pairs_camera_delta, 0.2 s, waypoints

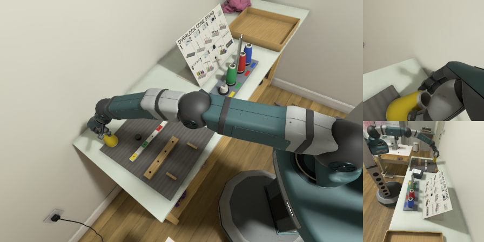R -357 56 889, 11 54 84, -94 -21 26, 35, tips 15 20 125, 21 71 125, 4 70 126. Base. Camera 1636, -11 -54 -83

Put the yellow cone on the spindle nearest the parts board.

position x=+7 y=-17 z=-26 rotation rx=-0.2 ry=-0.2 rz=+0.0 grip=-14 thumb thumb_x=+0 thumb_y=+6 thumb_z=-1 index index_x=+0 index_y=-4 index_z=-1 middle middle_x=+0 middle_y=-4 middle_z=-1 | base forward=+0 left=+0 turn_left=+0.0
